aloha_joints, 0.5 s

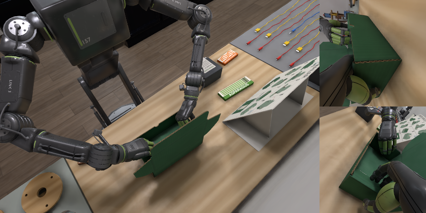R joints 57 39 -76 81 103 -52 -61, 481 -105 60, 1 9 -100, 6 99 9, 47, tips 15 19 125, 21 80 125, 4 83 125, -13 75 122, -28 75 109. L joints 49 47 -85 93 64 -13 -60, 515 128 29, 67 -5 -74, 5 100 -2, 4, tips 14 -31 124, 20 -49 125, 4 -50 123, -13 -50 122, -28 -51 109. Torso joints 453. Base. Camera 819 -171 807, -52 28 -81, 60 80 -10
[0.864, 0.820, -1.475, 1.625, 1.116, -0.231, -1.043, 0.04, 0.014, -0.031, 0.124, 0.020, -0.049, 0.125, 0.004, -0.050, 0.123, -0.013, -0.050, 0.122, -0.028, -0.051, 0.109, 0.994, 0.673, -1.332, 1.409, 1.791, -0.915, -1.072, 0.49, 0.015, 0.019, 0.125, 0.021, 0.080, 0.125, 0.004, 0.083, 0.125, -0.013, 0.075, 0.122, -0.028, 0.075, 0.109, 0.453, 0.000, 0.000, 0.000]

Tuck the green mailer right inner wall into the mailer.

[0.861, 0.823, -1.471, 1.629, 1.113, -0.228, -1.039, 0.00, 0.018, -0.063, 0.111, 0.020, -0.034, 0.117, 0.005, -0.046, 0.121, -0.011, -0.043, 0.119, -0.027, -0.049, 0.108, 1.101, 0.590, -1.534, 1.432, 1.458, -0.875, -0.798, 0.34, 0.015, 0.029, 0.123, 0.021, 0.073, 0.125, 0.004, 0.078, 0.124, -0.013, 0.075, 0.122, -0.028, 0.075, 0.109, 0.452, 0.000, 0.000, 0.000]
